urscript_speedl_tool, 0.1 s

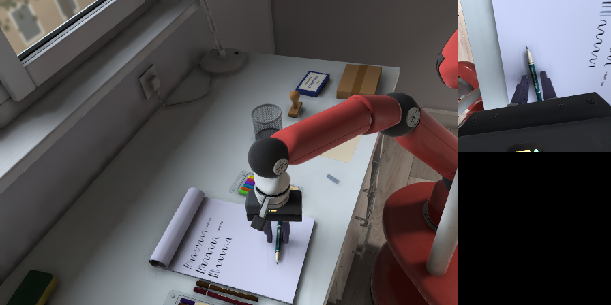R -14 743 507, -1 99 -10, -99 0 14, 25. Camera 770, -11 68 73, 99 16 0

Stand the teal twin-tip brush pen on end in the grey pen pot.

speedl(in_tool([0.016, -0.002, -0.005, -0.03, -0.70, 0.00]), a=5)
rq_move(198)
